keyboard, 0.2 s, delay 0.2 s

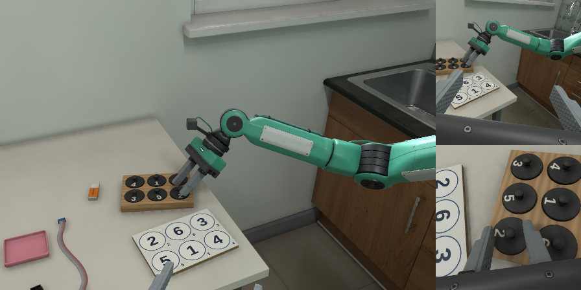R -70 673 868, -61 71 -34, -48 0 88, 36. L 7 456 379, 23 13 96, 97 6 -24, 110. Camera 1521, 2 53 85, 100 -3 0

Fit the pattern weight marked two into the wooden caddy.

R> d21 r33 w11
